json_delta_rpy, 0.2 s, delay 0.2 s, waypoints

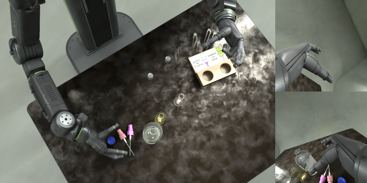R 536 -222 157, 24 87 -42, 96 -27 0, 81, tips 13 -10 103, 18 89 104, 3 90 105, -11 90 102, -24 88 86. L 514 141 424, 36 -92 12, -92 -37 -10, 81, tips 13 11 103, 20 -89 104, 5 -89 105, -9 -33 56, -18 -33 51. Base. Camera 662 -230 1287, -20 13 -97, 54 84 0

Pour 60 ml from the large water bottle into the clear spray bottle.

{"right": {"position": {"x": 2.3, "y": 22.2, "z": -40.0}, "rotation": {"roll": -0.3, "pitch": 0.0, "yaw": -0.1}, "thumb": {"thumb_x": 0.0, "thumb_y": 0.1, "thumb_z": 0.0}, "index": {"index_x": 0.0, "index_y": -0.1, "index_z": 0.0}, "middle": {"middle_x": 0.0, "middle_y": -0.1, "middle_z": 0.0}, "ring": {"ring_x": 0.0, "ring_y": -0.1, "ring_z": 0.0}, "little": {"little_x": 0.0, "little_y": -0.1, "little_z": 0.0}}, "left": {"position": {"x": -13.8, "y": -3.1, "z": -50.0}, "rotation": {"roll": 3.8, "pitch": 3.1, "yaw": 2.2}, "grip": 0.92, "thumb": {"thumb_x": 0.1, "thumb_y": -7.3, "thumb_z": 1.0}, "index": {"index_x": -0.1, "index_y": 9.5, "index_z": 1.2}, "middle": {"middle_x": 0.0, "middle_y": 7.2, "middle_z": 0.0}, "ring": {"ring_x": 0.2, "ring_y": -0.2, "ring_z": 0.3}, "little": {"little_x": 0.1, "little_y": 0.0, "little_z": -0.1}}, "base": {"forward": 0.2, "left": 0.6, "turn_left": 0.0}}
